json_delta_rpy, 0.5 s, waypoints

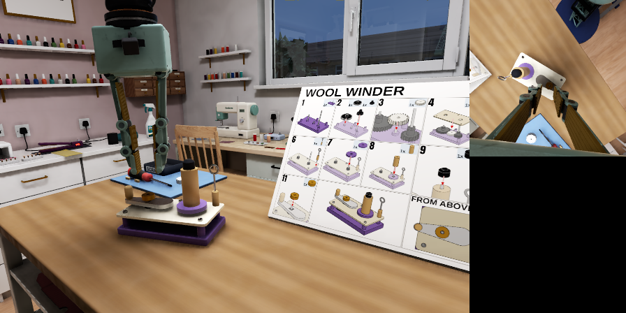R 621 145 140, 0 0 -100, -56 83 0, 33. Base. Camera 208 -296 270, 84 49 -22, 50 -87 -4

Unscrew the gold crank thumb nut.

{"arm": {"position": {"x": -4.2, "y": 3.3, "z": -57.6}}, "base": {"forward": -0.1, "left": 0.1, "turn_left": 0.0}}
